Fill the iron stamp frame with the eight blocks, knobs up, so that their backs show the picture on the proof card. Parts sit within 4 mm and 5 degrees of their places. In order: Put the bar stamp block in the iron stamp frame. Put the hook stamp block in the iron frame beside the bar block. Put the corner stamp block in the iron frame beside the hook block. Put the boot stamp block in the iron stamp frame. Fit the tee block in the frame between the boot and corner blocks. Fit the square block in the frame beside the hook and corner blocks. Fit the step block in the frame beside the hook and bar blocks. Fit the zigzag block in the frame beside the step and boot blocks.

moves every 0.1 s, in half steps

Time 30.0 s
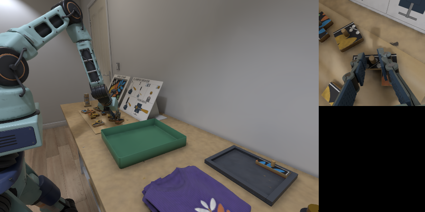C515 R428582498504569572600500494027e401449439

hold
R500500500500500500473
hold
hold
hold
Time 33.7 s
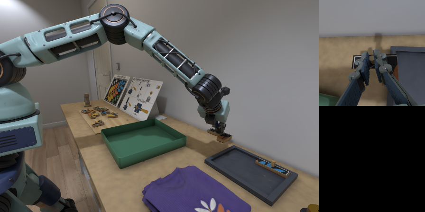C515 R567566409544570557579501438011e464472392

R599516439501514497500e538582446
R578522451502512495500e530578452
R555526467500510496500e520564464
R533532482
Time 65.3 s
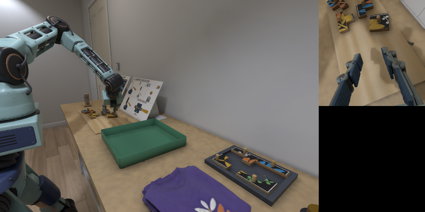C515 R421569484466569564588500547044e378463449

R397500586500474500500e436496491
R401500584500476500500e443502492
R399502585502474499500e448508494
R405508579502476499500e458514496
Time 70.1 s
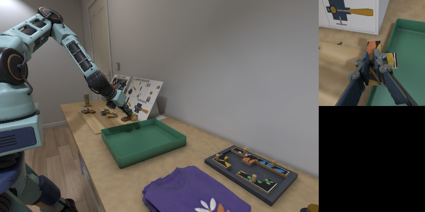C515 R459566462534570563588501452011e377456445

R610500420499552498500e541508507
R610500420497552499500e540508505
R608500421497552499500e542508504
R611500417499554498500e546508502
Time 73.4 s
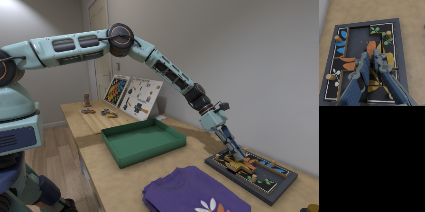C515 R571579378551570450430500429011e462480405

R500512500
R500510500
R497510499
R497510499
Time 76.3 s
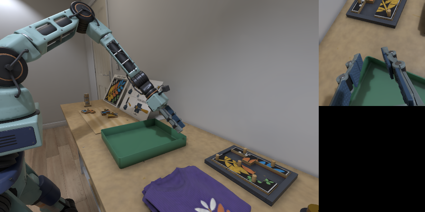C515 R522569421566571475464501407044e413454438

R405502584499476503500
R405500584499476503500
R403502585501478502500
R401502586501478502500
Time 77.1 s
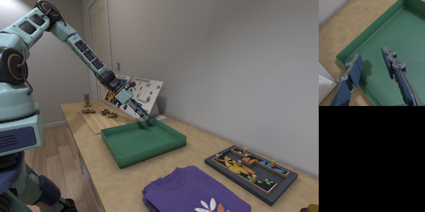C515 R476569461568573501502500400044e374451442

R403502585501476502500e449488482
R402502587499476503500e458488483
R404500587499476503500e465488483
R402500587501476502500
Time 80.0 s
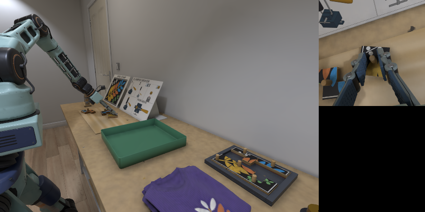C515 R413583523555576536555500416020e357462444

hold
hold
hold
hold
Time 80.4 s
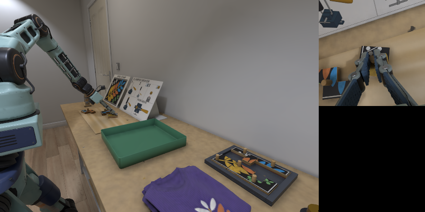C515 R413583523555576536555500416011e357462444

hold
R500480500
R501460497
R511444490
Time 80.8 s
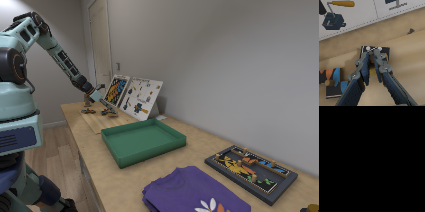C515 R413579523555576536555500416010e358458443

R525442479498498501500
R548450461498496501500
R570460444500496500500
R589474430500496500500e484476477
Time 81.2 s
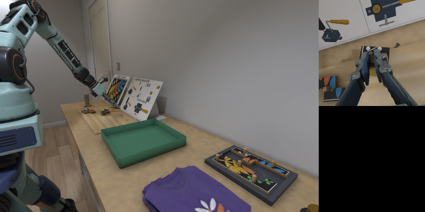C515 R420569517554576537557500418010e362447437

R598486422499496498500e455506489
R600498418499496498500e427546506
R598500422499496498500e429576523
R599498421500496500500e456580533
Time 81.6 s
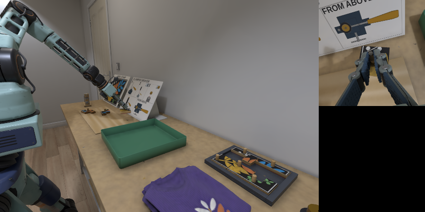C515 R441566500552576539560500420010e350455437

R600496422502496499500e499566538
R602498422501494497500e532554542
R602498422501494497500e555546544
R598500422502496499500e574538542
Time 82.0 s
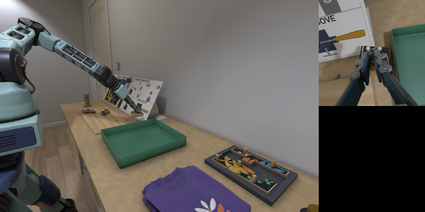C515 R466566481551576542564499423010e355467446

R598500422500494500500e592530538
R599500421500494500500e604528532
R599500421500494500500e616524524
R598500422500494500500e622524514
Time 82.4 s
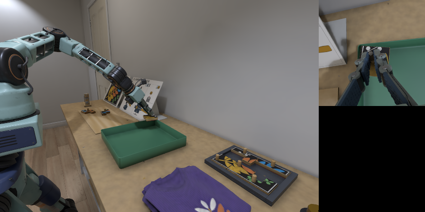C515 R485566466549576544567500426010e377473453

R599498421499494498500e626522503
R601498420e629520491
R601500420500496500500e629520482
R601500420500494500500e630522470
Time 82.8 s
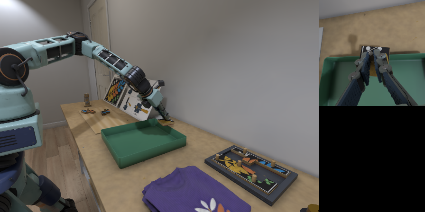C515 R509566446546576546571500429010e405477452

R599498421502494499500e624524462
R598498422501494497500e616526455
R600498422501494497500e612522443
R603498419499496498500e610524433
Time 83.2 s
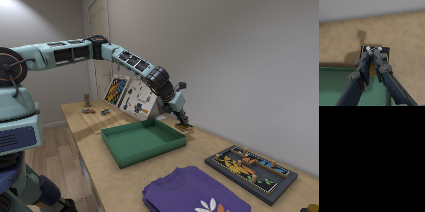C515 R528566431544576548574500432010e431483441

R602498417499496498500e602526426
R599498421499496498500e598528417
R601498420501496497500e591530409
R599502421501496497500e583532402
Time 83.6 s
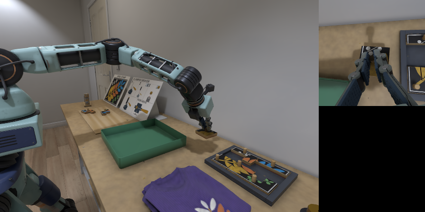C515 R552566411541576550577500436010e453489423

R598506423501496497500e578536391
R586514434501496497500e561536397
R571520445500498496500e549540408
R551526464500500496500
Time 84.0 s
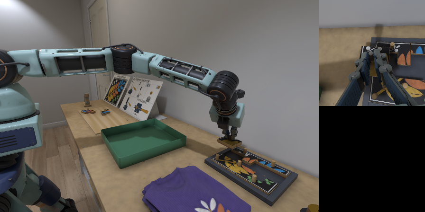C515 R571569396539576552580500439010e467497400

R529530482501500497500
R514530493
R505532497
R501518502
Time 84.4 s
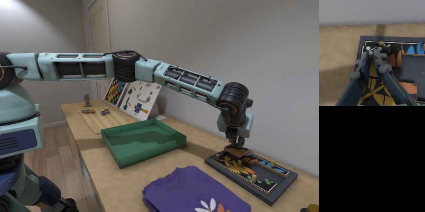C515 R575576393540575552580500440010e470502393

hold
hold
hold
hold
R496502502498498501500
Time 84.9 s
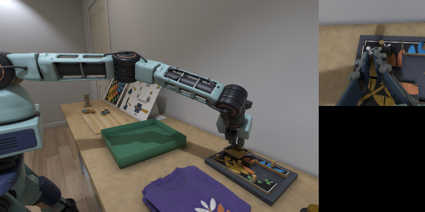C515 R575577393540575552580500439010e469502394

R492504502
R492508502
R498510501
R501512502
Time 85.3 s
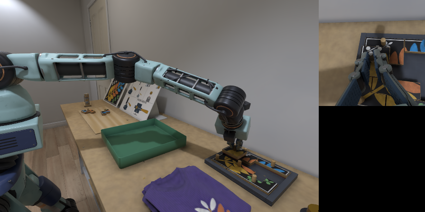C515 R573578393539576552580499440010e469503394

R500512500
R499512498
R499510498
R500510500
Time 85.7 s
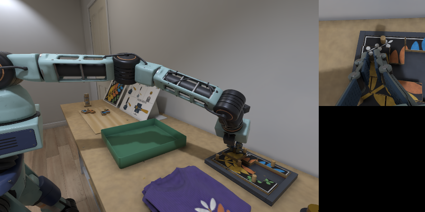C515 R573581393539576552580499440010e469504394

R500510500
R500510500
R500510500
R500506500
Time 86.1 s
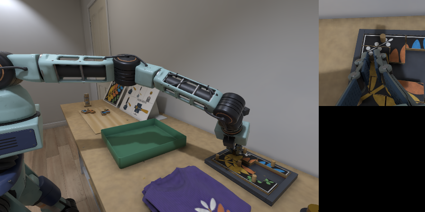C515 R573583393539576552580500440010e470505393

hold
hold
R500502500500500500513
hold
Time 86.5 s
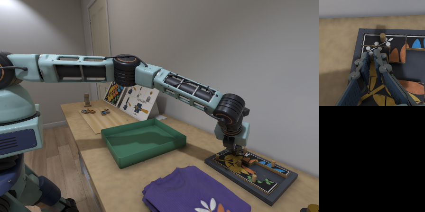C515 R573583393539576552580500440013e470505393

hold
hold
hold
hold
R500490500
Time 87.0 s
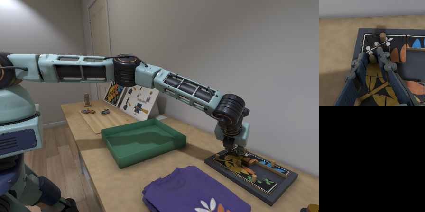C515 R573584393539576552580500440024e470505393

R500476500
R494462505500498500500e497482512
R482450513500494500500e492472524
R461452530500490500520e486462540
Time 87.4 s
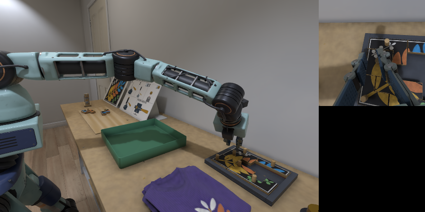C515 R572576395538576553581499442024e469501396

R437464548500484500500e477462558
R413476564503478501500e464468573
R400484573503474501500e457470576
R393494578501472502500e455474573
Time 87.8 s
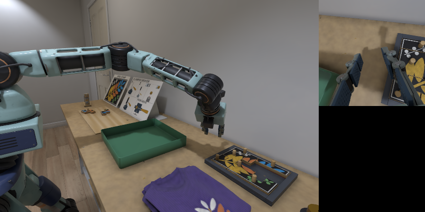C515 R552569409530575559590499456044e461493411

R391500582501470502500e452480570
R394502580503472501500e451482564
R392502579503472501500e447482561
R394500578501470502500e448482554
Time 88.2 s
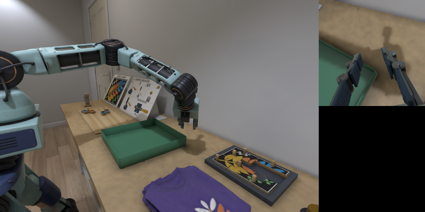C515 R532569424520574564596499472044e450488426

R392502579502470504500e444488554
R392502579502470504500e442490550
R392502579503470501500e437486548
R393500577503472501500e435488545
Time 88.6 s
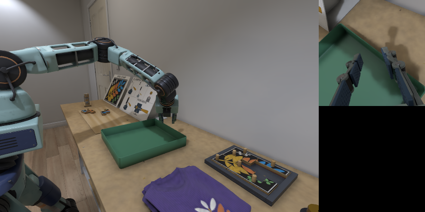C515 R509569441506573568600499492044e436485438

R394502576502472504500e435488540
R392502579502470504500e431492540
R393500577503472501500e430488534
R393500577503472501500e424488532
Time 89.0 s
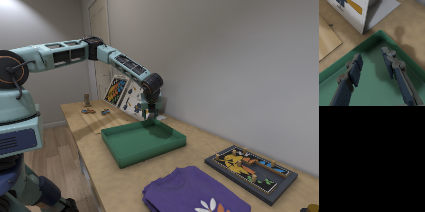C515 R483569460490572569599499515044e421482447

R394500576503472501500e426492527
R394500576501472502500e426492522
R394500576502472504500e423488520
R394500576504472503500e427492515
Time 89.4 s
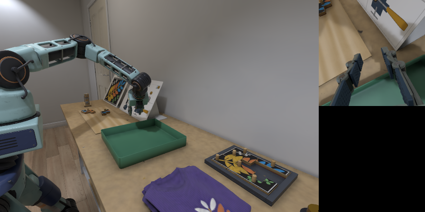C515 R460569476476571566594500535044e404480452

R394502576503472501500e428496513
R394500576503472501500e428492508
R394498576501474502500e433492504
R396500575501474502500e436496502
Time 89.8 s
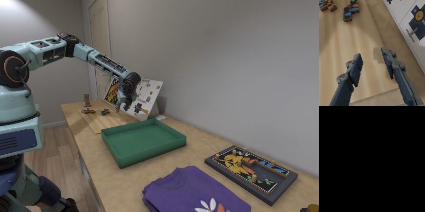C515 R437569493462570560585500553044e388479454

R396500575503474501500e442498499
R396500575504474503500e446502499
R394498576504472503500e450504498
R398500574501474502500e456504497
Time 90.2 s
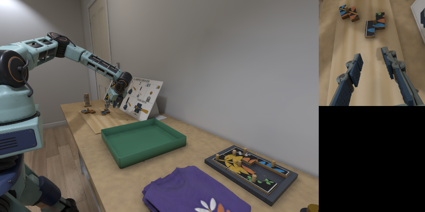C515 R414569509449569552572500569044e375479454

R396500575501474502500e461506497
R394498576503474501500e464514500
R398500574503474501500e471520501
R398500574504474503500e481524502
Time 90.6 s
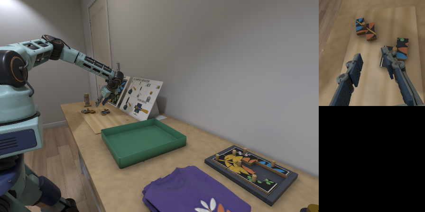C515 R391569526439568541556500583044e368482454

R399504576504476503500e489530505
R405508570504478503500e494534505
R420514559501480502500e506538508
R441516544501486502500e511536508
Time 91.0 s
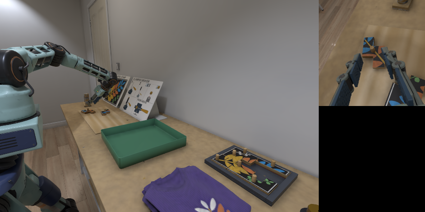C515 R371571540432567530541501591044e367489456

R463516529503492501500
R485512514503498501500
R496504506
R501502502
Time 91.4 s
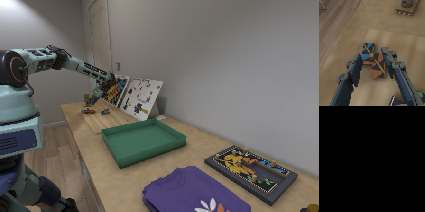C515 R368574543431566529539500592044e369493456

hold
hold
R483520502500500500493
R469538504500500500483
R470542506
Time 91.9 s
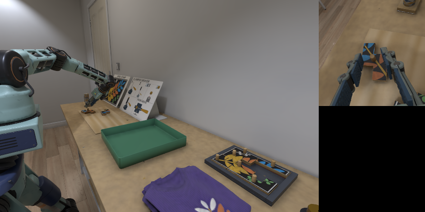C515 R364578543431566529539500592036e367495456

R482534504
R493524503
R496514502
hold
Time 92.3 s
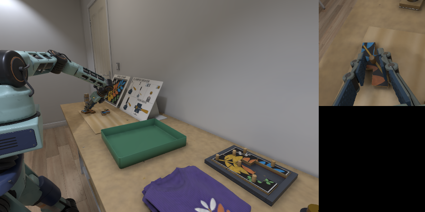C515 R362583544431566529539500592027e367498457

hold
hold
R500500500500500500473
hold
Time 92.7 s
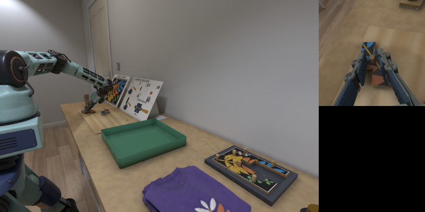C515 R362583544431566529539500592020e367498457

hold
hold
hold
hold
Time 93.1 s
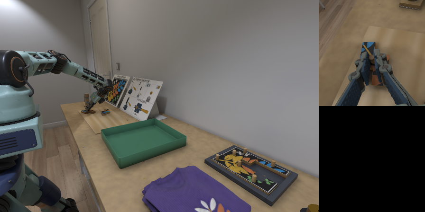C515 R362583544431566529539500592011e367498457

hold
hold
R500482500
R502462499
R512444492500504500500
